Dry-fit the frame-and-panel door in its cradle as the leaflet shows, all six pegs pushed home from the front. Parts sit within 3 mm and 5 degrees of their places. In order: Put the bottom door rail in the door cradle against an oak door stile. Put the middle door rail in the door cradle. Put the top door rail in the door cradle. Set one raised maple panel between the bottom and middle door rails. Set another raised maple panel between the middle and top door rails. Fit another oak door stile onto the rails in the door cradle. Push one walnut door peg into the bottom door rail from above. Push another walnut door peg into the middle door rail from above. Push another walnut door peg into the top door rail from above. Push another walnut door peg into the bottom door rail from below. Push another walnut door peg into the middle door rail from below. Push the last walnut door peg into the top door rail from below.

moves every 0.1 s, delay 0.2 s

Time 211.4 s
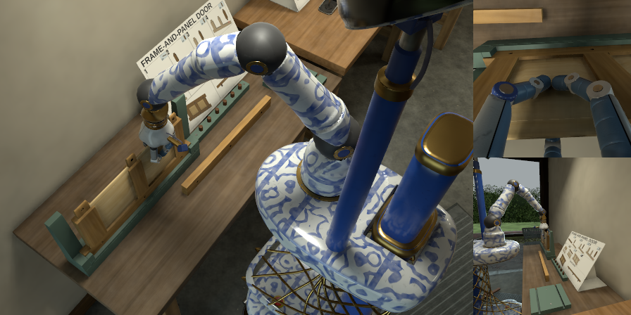C555 R451765440492600503408494461020t500486646i511504643m477515647e519650410

Rm502498500
Rm503497500
Ri501501500m504497499
Ri501501500m504498500
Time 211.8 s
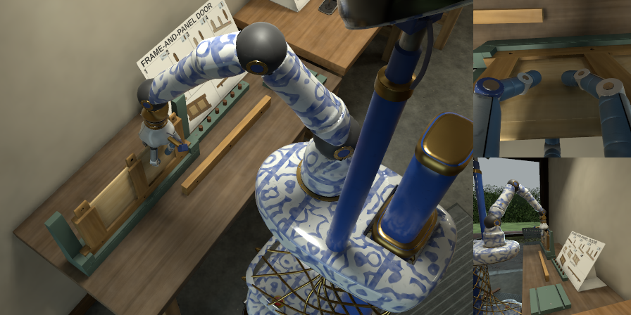C555 R451765440492600503408494461035t500476646i520511647m474515647e519650410

hold
R500499497m502499500
R500489497
R500478497
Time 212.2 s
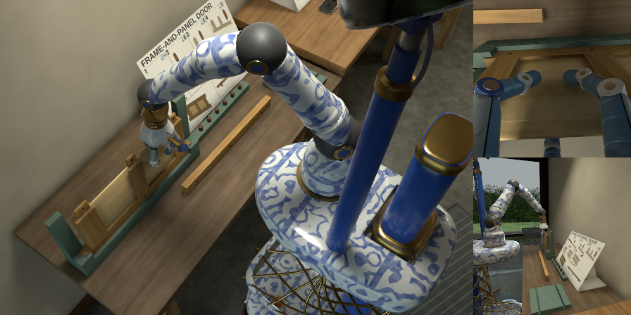C555 R451765440492600503408494461033t500476646i521512647m478513647e519650410

R501470497
R501466497501500499500t500496500i503502500m498501500
R503463497504499498500t500494500i505503500m495503500
R507463498507498496500
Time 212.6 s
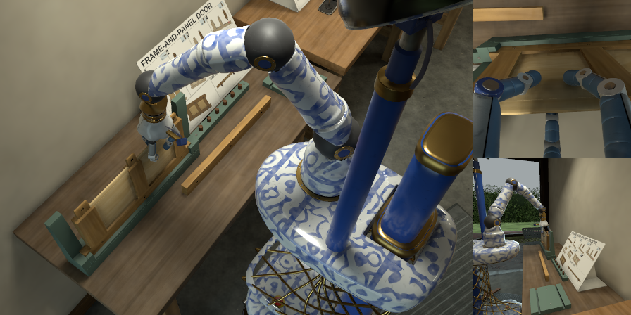C555 R451755440492600503408493461033t500476646i521512647m479512647e525646410

R521466502510496495500
R534471507512493494500
R544481514512491492500
R547492519512491491500
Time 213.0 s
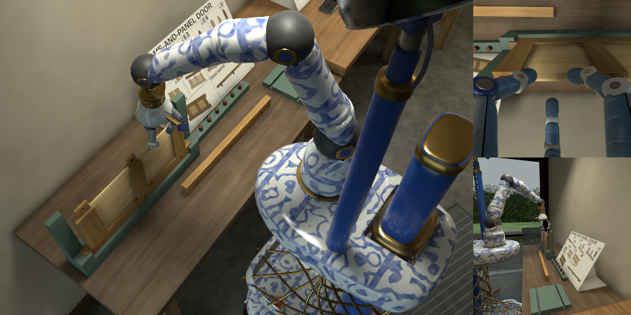C555 R456740442495599513410502456044t500470646i526515647m474515647e536641410

R546504524511492490500
R544512526509493488500
R541519528508494487500e480505502
R537525529508495487500
